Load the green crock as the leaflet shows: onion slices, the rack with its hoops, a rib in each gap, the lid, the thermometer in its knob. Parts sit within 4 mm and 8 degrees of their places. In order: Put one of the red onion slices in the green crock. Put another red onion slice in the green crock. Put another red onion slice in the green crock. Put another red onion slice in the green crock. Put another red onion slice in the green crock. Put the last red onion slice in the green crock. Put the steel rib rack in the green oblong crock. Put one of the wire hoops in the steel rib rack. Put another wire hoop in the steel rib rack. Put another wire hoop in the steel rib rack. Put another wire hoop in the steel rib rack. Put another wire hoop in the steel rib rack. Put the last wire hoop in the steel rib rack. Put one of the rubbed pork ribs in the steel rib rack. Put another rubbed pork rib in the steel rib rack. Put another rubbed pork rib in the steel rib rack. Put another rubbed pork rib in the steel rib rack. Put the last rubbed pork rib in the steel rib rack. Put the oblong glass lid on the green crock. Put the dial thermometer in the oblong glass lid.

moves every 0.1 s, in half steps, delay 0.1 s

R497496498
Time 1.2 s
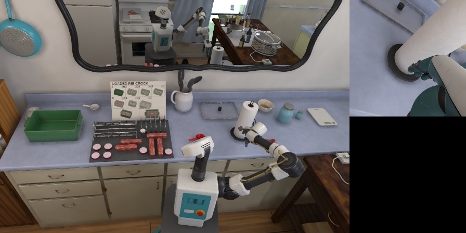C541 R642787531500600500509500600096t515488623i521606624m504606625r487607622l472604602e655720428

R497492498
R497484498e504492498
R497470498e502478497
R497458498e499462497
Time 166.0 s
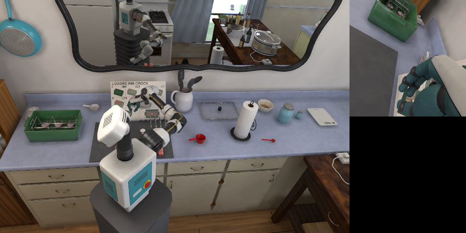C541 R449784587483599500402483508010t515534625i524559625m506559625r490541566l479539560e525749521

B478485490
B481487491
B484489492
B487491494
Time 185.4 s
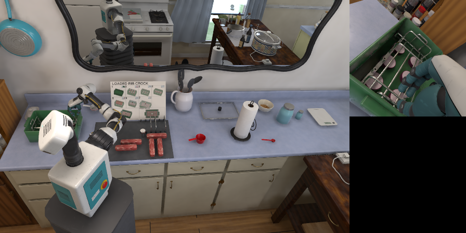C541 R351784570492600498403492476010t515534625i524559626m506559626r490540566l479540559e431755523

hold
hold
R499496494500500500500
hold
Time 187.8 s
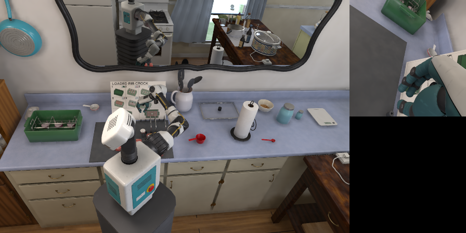C541 R466784587489599500401489503010t515534625i524559626m506559626r490540566l479540559e525751517

B492493491
hold
hold
hold
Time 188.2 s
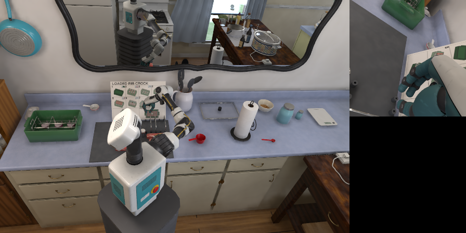C541 R474784586489599501401489505010t515534625i524559626m506559626r490540566l479540559e533751515

hold
hold
hold
hold
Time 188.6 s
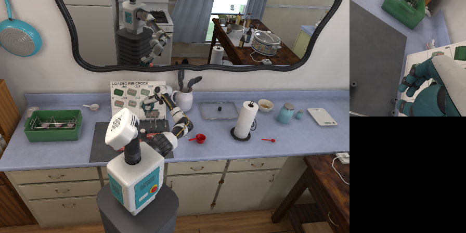C541 R473784587490599500401490505010t515534625i524559626m506559626r490540566l479540559e533751515

hold
hold
R525502495501492503500t500499500i500502500m500502500
R554514496500482507500
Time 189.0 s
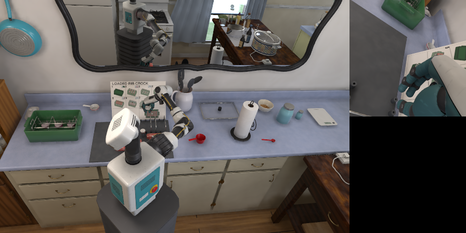C541 R473784587490599500401490505010t515534625i524559626m506559626r490540566l479540559e533751515

R576540496500476510500
R572564494500476510500
R548572494500484507500
R521560495
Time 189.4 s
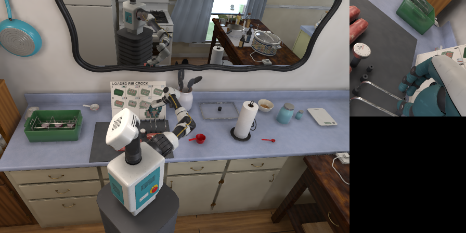C541 R487794586483599499402483490013t515533625i524561626m506561626r490540566l479540559e536749515

R503534495500498500500
hold
hold
hold
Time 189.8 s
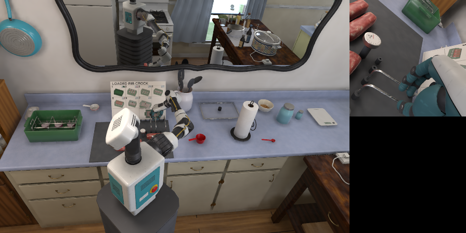C541 R488801586482598498402482488013t515533625i524561626m506561626r490540566l479540559e533752515

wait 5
R498496496
hold
hold
R501506496
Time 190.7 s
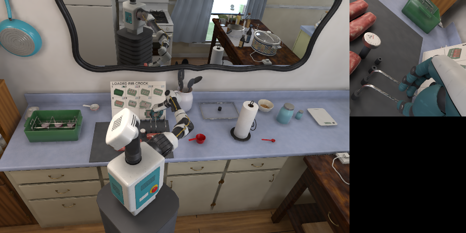C541 R488800586483598498402482488013t515533625i524561626m506561626r490540566l479540559e533752515

R499518494
R499524494
R498520496
R498510496
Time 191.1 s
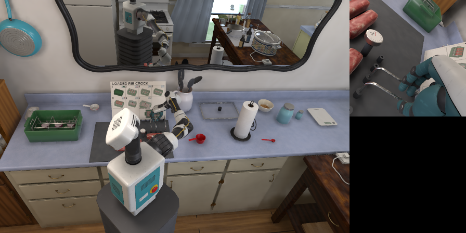C541 R488804586483598498402482488013t515533625i524561626m506561626r490540566l479540559e532753515

hold
hold
R501496496
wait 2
Rt500506500i500493500m500494500
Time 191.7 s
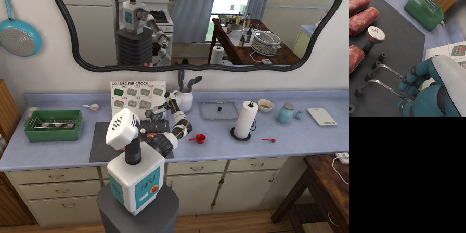C541 R488806586483598498402482488013t515533625i524561626m506561626r490540566l479540559e531754515

hold
Rt500506500i499492500m500494500
Rt500506499i499494499m500494499
Rt501504498i499496498m500498499
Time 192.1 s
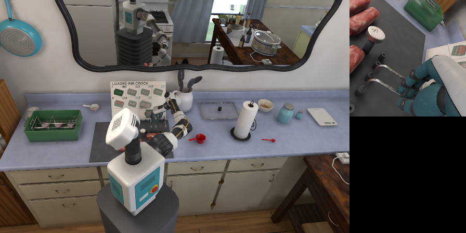C541 R488806586483598498402482488003t515537625i524555627m506556626r490540566l479540559e531754515

Rt501507497i499496498m500498498r500500498l500500498
Ri499497498r500500497
Ri499497499m500499499l500500497
Rt501506499r500500497
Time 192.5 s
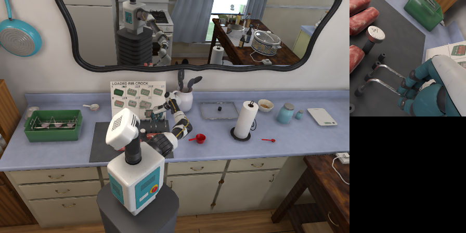C541 R488806586483598498402483488001t515538624i524554626m507555625r490540564l479540558e531754515

Rl500500498
hold
Rr500501498l500501498
R499486494
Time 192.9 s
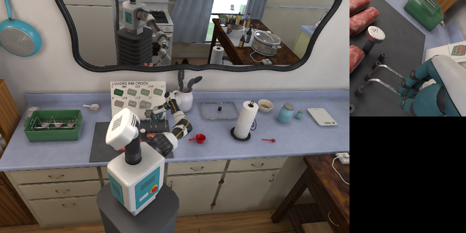C541 R488806586483598498402482488001t515539625i524554626m507555625r490540561l478540555e531754515

R501470496
R501454496
R501444496
R499426494
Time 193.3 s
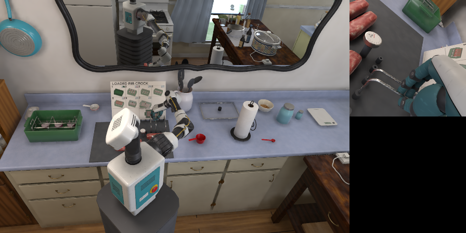C541 R488800586483598498402483488001t515539625i524554626m507555625r490541560l478541554e533752515

R498402496
R482390497500506500500
R456394501500518500500
R436422502500524500500
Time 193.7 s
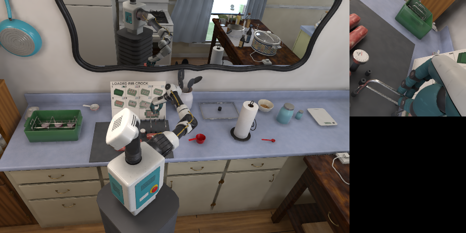C541 R486782586483599499402483491001t515539625i524554626m507556625r490541560l478541554e538745515

R433456502500526500500
R448482501500520500500
R474492499
R492496497
